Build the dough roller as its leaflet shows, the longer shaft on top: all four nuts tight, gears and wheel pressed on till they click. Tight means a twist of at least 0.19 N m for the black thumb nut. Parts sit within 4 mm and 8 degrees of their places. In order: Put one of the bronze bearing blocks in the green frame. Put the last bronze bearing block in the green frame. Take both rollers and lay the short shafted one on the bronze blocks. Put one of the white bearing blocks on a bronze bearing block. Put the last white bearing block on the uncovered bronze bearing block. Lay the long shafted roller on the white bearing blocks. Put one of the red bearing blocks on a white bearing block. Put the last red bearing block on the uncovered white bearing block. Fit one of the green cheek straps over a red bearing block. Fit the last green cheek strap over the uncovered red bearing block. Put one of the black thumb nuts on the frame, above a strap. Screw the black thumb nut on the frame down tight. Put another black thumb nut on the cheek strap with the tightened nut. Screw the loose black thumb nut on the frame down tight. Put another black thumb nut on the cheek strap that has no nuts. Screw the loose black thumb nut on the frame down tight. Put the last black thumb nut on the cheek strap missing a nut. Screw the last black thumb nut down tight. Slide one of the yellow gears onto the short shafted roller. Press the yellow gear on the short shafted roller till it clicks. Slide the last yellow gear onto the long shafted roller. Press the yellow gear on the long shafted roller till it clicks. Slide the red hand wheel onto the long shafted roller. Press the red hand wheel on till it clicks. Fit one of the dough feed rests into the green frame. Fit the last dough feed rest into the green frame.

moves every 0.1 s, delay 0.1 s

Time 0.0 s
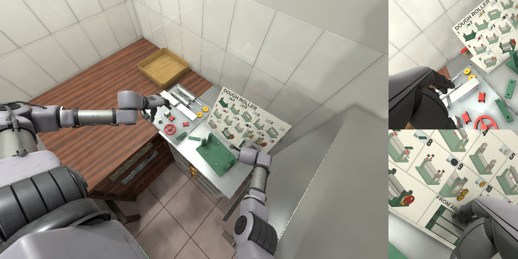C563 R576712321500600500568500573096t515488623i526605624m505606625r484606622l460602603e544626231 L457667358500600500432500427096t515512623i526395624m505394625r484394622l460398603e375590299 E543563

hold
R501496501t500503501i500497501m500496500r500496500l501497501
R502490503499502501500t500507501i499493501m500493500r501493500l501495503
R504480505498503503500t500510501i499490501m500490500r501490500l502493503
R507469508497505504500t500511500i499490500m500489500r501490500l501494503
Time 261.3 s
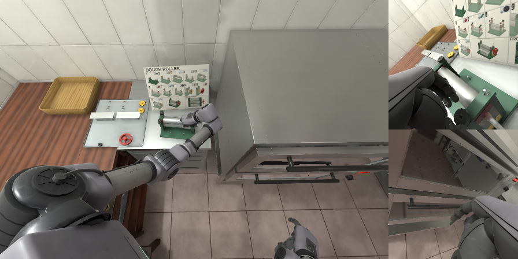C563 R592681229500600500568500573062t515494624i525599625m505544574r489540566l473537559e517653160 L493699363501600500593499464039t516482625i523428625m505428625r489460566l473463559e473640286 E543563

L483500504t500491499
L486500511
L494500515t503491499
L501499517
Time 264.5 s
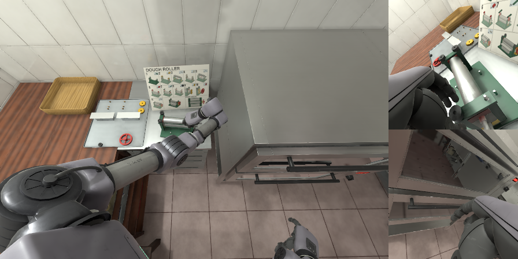C563 R592681229500600500568500573062t515494624i525599625m505544574r489540566l473537559e517653160 L497699364500600500600500498036t515478625i523428625m505428625r489460566l473463559e481629296 E543563

L500500500500500501500
hold
L500500500500500500500
L500500500
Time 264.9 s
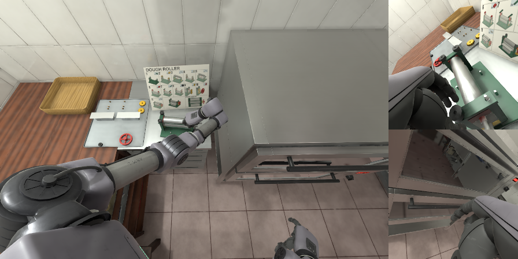C563 R592681229500600500568500573062t515494624i525599625m505544574r489540566l473537559e517653160 L497699364500600500600500498036t515478625i523428625m505428625r489460566l473463559e482629296 E543563

Lt500498500i500502500m500501501
Lt500495500i500505500m500504501
Lt500495500
Lt500495500i500505500m500506500
Lt500495500i500505500m500506500
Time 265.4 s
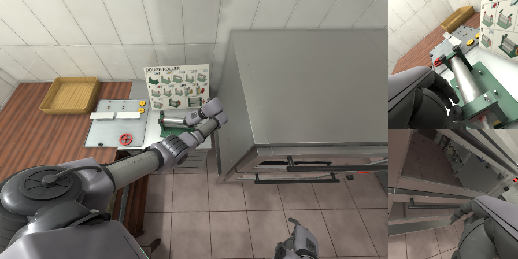C563 R592681229500600500568500573062t515494624i525599625m505544574r489540566l473537559e517653160 L497699364500600500600500498028t515475625i522432625m505431626r489460566l473463559e482629296 E543563

Lt500495500i500505500m500506500
Lt500498500i499505500m500506500
Lt500501500i500501500m500506500
Lt501490497i500505498m500505497
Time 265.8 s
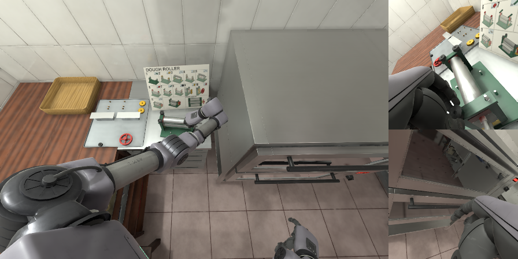C563 R592681229500600500568500573062t515494624i525599625m505544574r489540566l473537559e517653160 L497699364500600500600500498020t515472625i522436626m505438626r489460566l473463559e482629296 E543563

Lt503472490i499513495m500511494r500500498l500500498
Lt504466486i499516494m500514492r500500497
Ll500500497
Li499517494m500514493r500500497
Lt504468486r500500497l500500498
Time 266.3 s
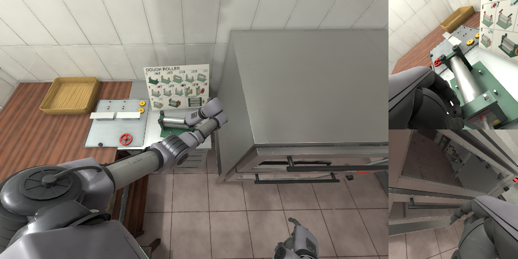C563 R592681229500600500568500573062t515494624i525599625m505544574r489540566l473537559e517653160 L497699364500600500600500498017t515469624i522437625m505439625r489460563l473463557e482629296 E543563

Lt504467486i499518494m500515493l500500498
Lt505466485m500515492r500500497l500500498
Li498519493m500516492l500500498
Lt505465484r500499497l500499498
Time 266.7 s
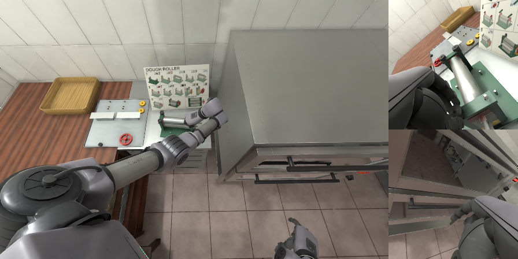C563 R592681229500600500568500573062t515494624i525599625m505544574r489540566l473537559e517653160 L497699364500600500600500498016t514469624i522437625m505439625r489460560l473463555e482629296 E543563

Lt505464483l500499498
Lt505463482i498520492m500517491r500499498l500499498
Lr500499499
Lt506461480i498522491m500518490r500499499l500499499
L499499500500504500500t506459478i498523490m500519489r500498499
